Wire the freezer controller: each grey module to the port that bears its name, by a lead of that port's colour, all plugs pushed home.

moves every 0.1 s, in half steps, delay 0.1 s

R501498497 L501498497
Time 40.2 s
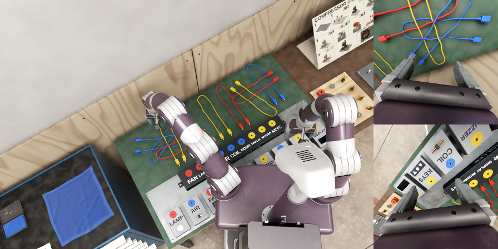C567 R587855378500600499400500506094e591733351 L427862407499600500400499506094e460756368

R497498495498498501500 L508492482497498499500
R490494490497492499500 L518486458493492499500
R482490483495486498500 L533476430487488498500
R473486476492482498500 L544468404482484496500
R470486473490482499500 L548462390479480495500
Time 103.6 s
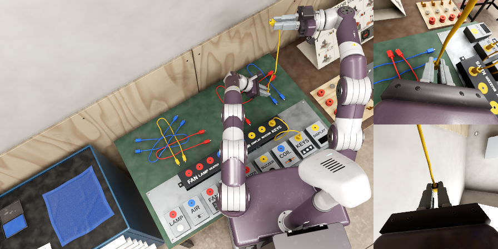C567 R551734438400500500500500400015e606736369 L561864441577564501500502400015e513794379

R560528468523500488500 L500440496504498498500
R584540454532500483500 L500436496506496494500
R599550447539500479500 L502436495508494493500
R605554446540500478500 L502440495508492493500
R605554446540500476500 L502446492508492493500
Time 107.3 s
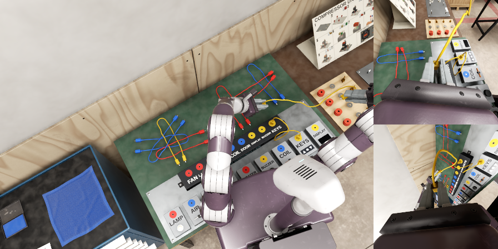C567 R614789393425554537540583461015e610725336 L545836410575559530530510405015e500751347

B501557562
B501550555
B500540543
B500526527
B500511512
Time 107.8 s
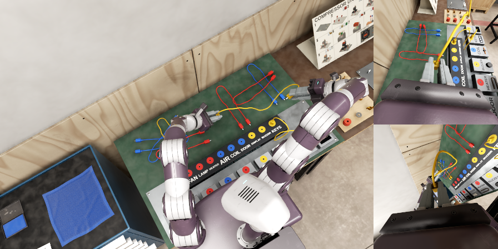C567 R567789395419555522547583469015e574726340 L496835399568558544548510413015e464751328

hold
hold
hold
R494496497500500500500
hold
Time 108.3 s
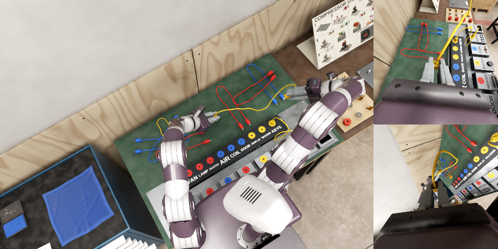C567 R567790396418554521547583469015e570726340 L496836399567559545548510413015e460751326

hold
hold
hold
hold
hold
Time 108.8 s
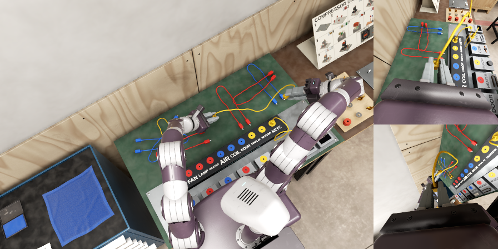C567 R567789396418554521547583469015e570726340 L495836399568559545548510413015e460751326

hold
R519510490508502493500 L513500486499500498500
R547526482516504487500 L531502477
R575546475525506480500 L545504469498500496500
R592560473530506475500 L551506464497500495500
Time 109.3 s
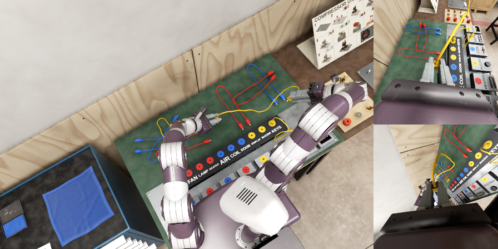C567 R573793394422557527551582475015e572726339 L499836396568558544549509413015e462751325

R598572472532504471500 L551510464499502494500
R598576470534502470500 L551512464499502494500
R594582472533500469500 L549514464499502494500
R589584475533498469500 L548516467499502494500
R583592478532496467500 L545520469499500494500
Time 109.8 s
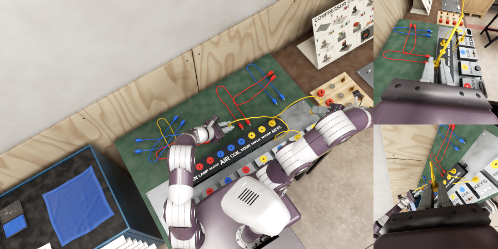C567 R598813387437563546570571498015e584732336 L513840387571555543548506413015e468751323

R576598482533496464500 L542524473499500494500
R565604485532494462500 L538532477500496496500
R555610488533494460500 L533538482499494498500
R540616494532494458500 L526548488497490504500
R528622496530494454500 L519560492497486506500
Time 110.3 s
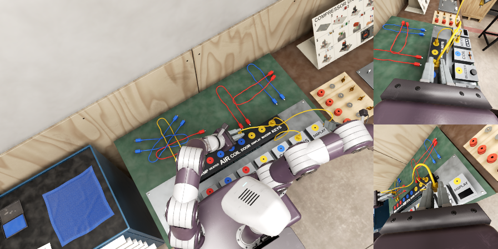C567 R615840383454563563588544520015e600746334 L524848382572554544551503414015e475756323

R515620499529492453500 L511570494494482506500
R508612498528490455500 L506574494495480503500
R502584499525492466500 L503558496496484500500
R501556497519494476500 L501540497499488498500
R499524498511496487500 L497518499499494498500
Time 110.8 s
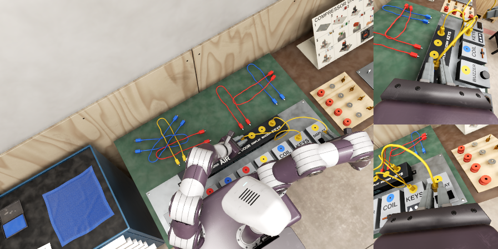C567 R619867384470559575594505533015e611767333 L527865381563558552563501422015e482768325

hold
L497500499
hold
hold
hold
hold
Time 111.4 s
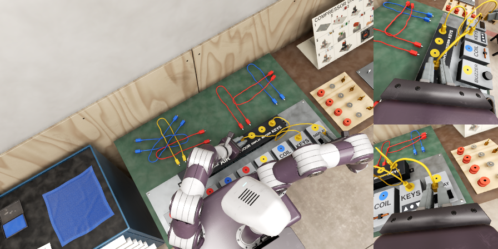C567 R619869383472557577594500535015e612771332 L527867381563557553564500423015e483770325

R499498498
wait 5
R496498502 L497498499
hold
hold
L498500501
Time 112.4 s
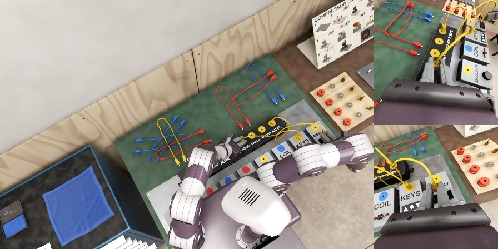C567 R619869384472557577594500535015e612771333 L527867381563557553564500423015e482770325

hold
R496498502 L501500502
R490502519497500499500 L515502515
R484508538496500497500 L533506532
R480510552496500497500 L545510542
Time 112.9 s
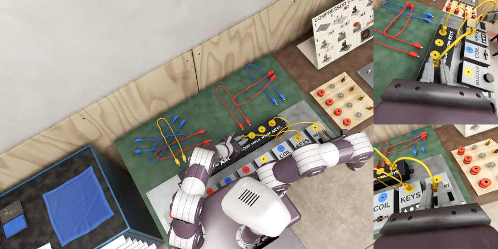C567 R618869386472558576594500535015e611771334 L529867383563557552564500423015e483771326

R480512552495502498500 L546510543
R484512538 L535510531
R491510521499500498500 L518510517
R495510507 L507510505
R498510501 L503510501
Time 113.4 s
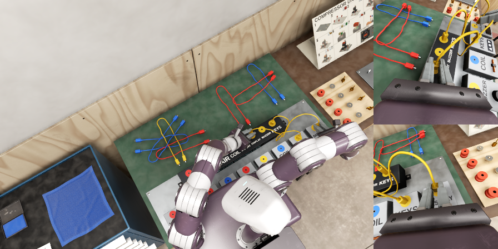C567 R614873397473561574594500535015e609772343 L538871392563558552564500423015e489777329

R497510499 L499512498
R497510499 L499510498
R497510499 L499510498
R498510501 L500514500
hold
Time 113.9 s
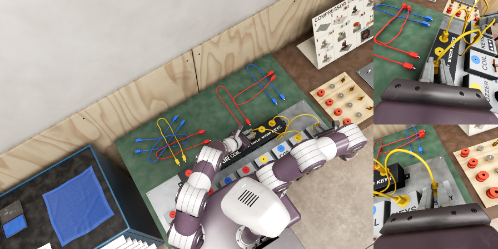C567 R614875397473560576594499535015e609775344 L539872392563556553564500423015e489780330

hold
hold
R494510501 L500512500
L499512498
R492508502496500500500 L498512496
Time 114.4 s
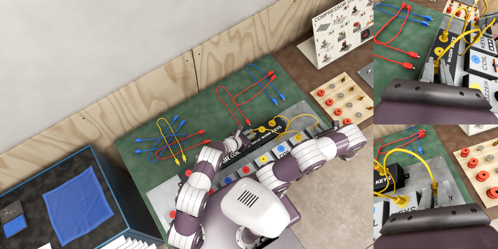C567 R614875397473560575594499535015e609776344 L539873391563557553564500423015e490780330

R490510503 L498512496
R489510501 L501512497
R490510499 L504512498496500502500
R493510495 L505510502
R495510496 L505510504
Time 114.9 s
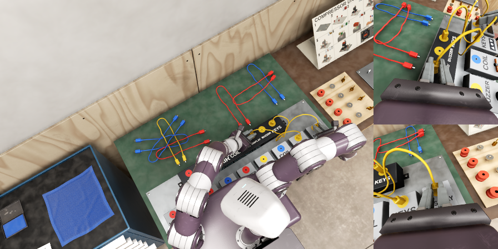C567 R614876397474560575594498534015e609775344 L539873391562557553565501424015e490780330

R498510496 L501510506
R501510497 L500510509
R503510501 L496510509
R502510504 L493510508
R500510504 L494510506
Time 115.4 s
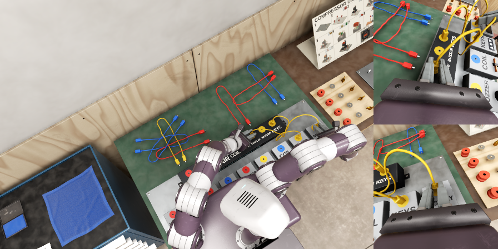C567 R614876397472559575594500535015e610776344 L539873392564557552564499423015e489780331

R498508505 L495510503
R497508504 L496510502
R495508503 L498510501
R496508500 L499510503
hold
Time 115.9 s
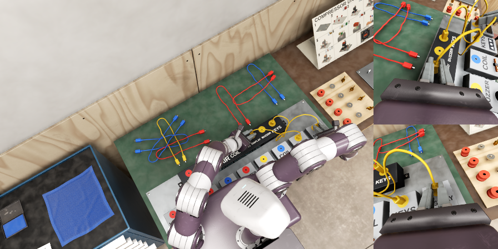C567 R614876397473560575594499535015e609776344 L539873391563557553564500423015e490780330

hold
R496512502 L499514503
R496518502 L502518504
R496522505 L503522505
R495526507 L504526507
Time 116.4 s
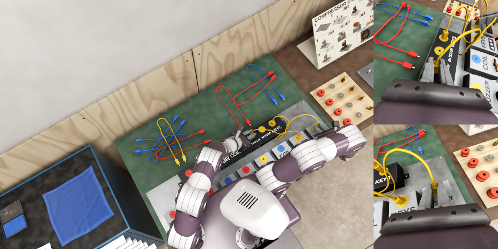C567 R614876397473559576594499535015e610776344 L539873391563556553564500423015e490781330

R496522505 L503524505
R496518502 L500520504
hold
R496518505
hold
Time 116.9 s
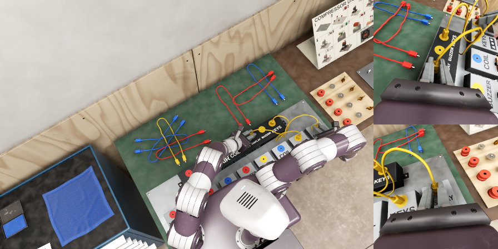C567 R614877397473559576594499535015e610777344 L539874391563557553564500423015e490782330

hold
R499508503 L500508500
R501500502 L501500497
R502498499 L500498496
hold
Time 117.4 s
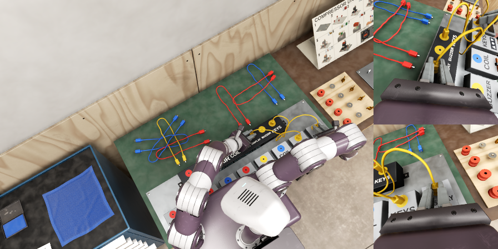C567 R614877397472561574594500535015e610776344 L539874392562558553564500423015e490780330

hold
R500498500 L499498498
R498500501500500500515 L498500501500498500515
hold
L497502499
hold
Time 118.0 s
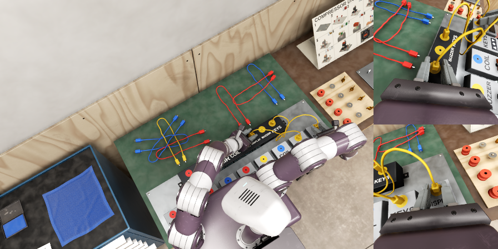C567 R614877397472561574594501535030e610776344 L539874392562558553565500424030e490780330

R497496495 L494498497
R503484480 L483486486
R511470462 L470470473
R517448448 L458450464
R519430442502500499540 L451434460498500496503
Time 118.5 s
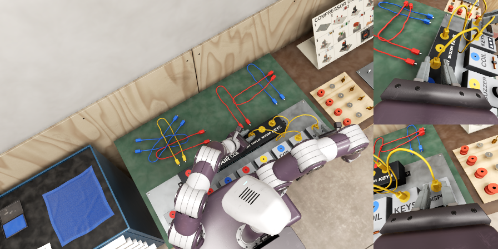C567 R616873392472561574594500535030e610773341 L535870388562558553565500424030e488777328

R509412457504494500540 L450418475492490486500
R494402476506488499540 L452412494481478474500
R473402492509480500524 L445422516467464459500
R451408502512472501500 L434438529456452449500
R423424505510464506500 L424462536448446446500
